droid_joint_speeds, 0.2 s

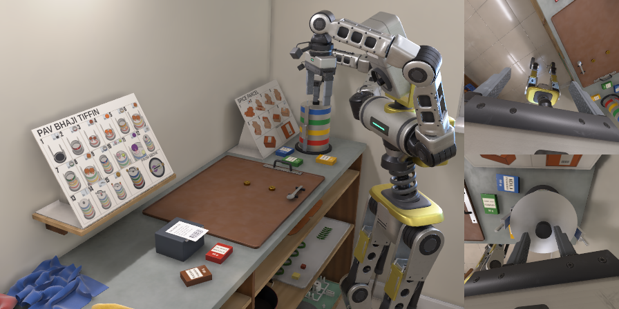R joints 69 135 -71 82 104 -95 -19, 37 -680 253, 1 0 -100, -51 -86 0, 46. L joints 158 13 -130 67 -26 106 -141, 389 109 507, 0 0 -100, 0 -100 0, 110. Torso joints 478. Base. Camera 1001 1452 928, -24 -89 -38, -97 26 0

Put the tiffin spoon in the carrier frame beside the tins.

[-0.04, 0.12, 0.23, 0.63, 0.09, -0.15, 0.06, 0.75, 0.00, -0.02, 0.00, -0.01, 0.00, 0.00, 0.00, 0.00, -0.001, 0.000, 0.000, 0.00]
